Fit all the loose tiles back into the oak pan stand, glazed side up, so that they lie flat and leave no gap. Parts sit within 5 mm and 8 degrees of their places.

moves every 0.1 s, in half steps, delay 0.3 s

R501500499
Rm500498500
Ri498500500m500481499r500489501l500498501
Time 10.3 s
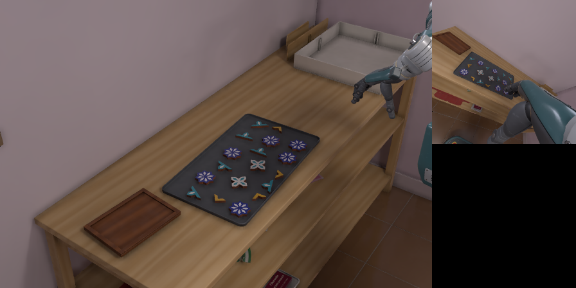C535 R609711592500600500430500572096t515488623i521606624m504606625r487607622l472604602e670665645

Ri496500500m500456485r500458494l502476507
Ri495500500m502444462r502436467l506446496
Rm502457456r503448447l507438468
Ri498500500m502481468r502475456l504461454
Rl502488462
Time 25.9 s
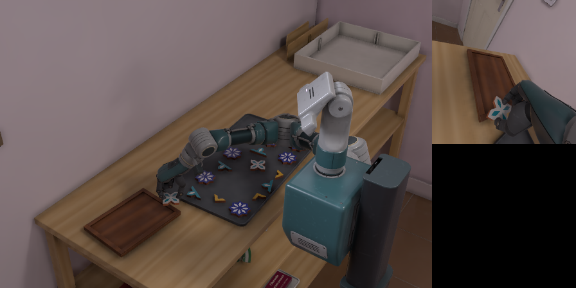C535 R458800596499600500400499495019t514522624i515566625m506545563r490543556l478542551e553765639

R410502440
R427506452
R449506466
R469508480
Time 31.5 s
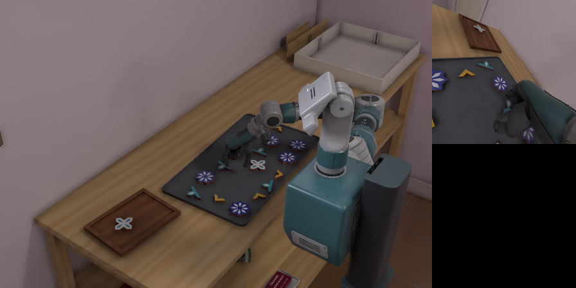C535 R523800646498600500400498507030t515516624i515578626m506544574r490541566l479539559e632746644

R527520518
R511514506
R504506499
hold
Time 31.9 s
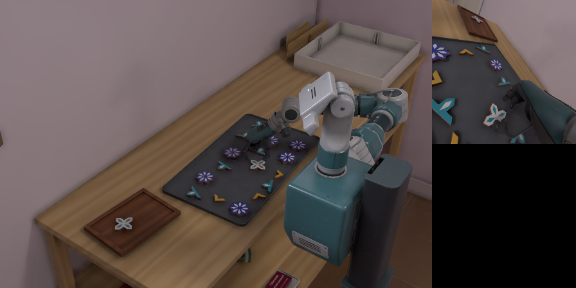C535 R537803656498600500400498508030t515516624i515578626m506544574r490541566l479539559e641740639

hold
hold
R500516497501502499500
R501530496
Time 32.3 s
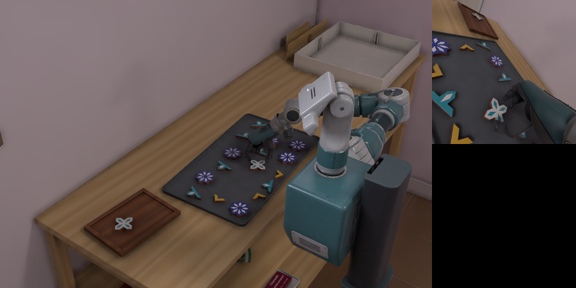C535 R538805656498600500400498508030t515516624i515578626m506544574r490541566l479539559e641740639

R501526496
R500514497
hold
hold
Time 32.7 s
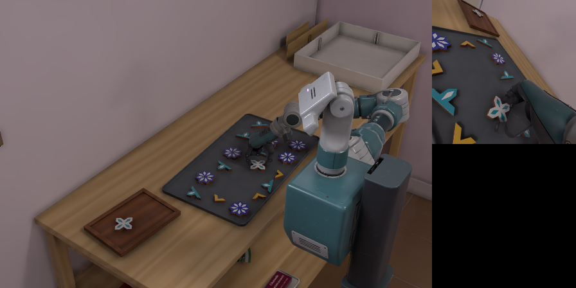C535 R538809656499600501400499508030t515516624i515578626m506544574r490541566l479539559e640741639

hold
Rt500504500i500494500
hold
Rt500504500i500494500
Rt500504500i500494500
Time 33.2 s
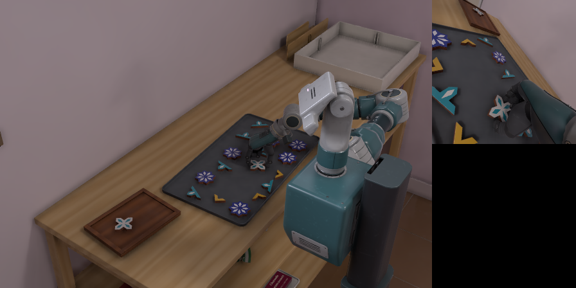C535 R538810656499600501400499508029t515516624i515577626m506544574r490541566l479539559e640741640

Rt500504500i500494500
Rt500504500i500493500
Rt500501500i500497499
Rt500505499i501493498m500500499r500500499l500501500
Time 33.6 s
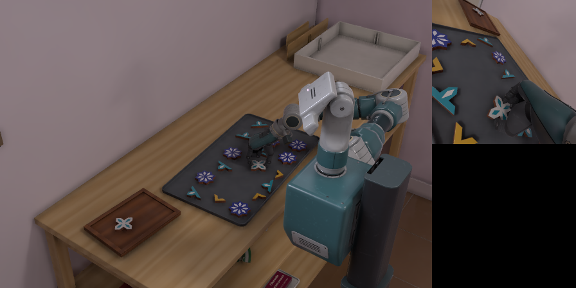C535 R538810656499600501400499508021t515520624i515570626m506544574r490541566l479539559e640741640

Rt500510498i501490497m500500497r500500497l501501498
Rt500512497i501488497
R500490497i501489497m500500497r500500497l501501497
R500476497t501512498i502488497m500500497r500500497
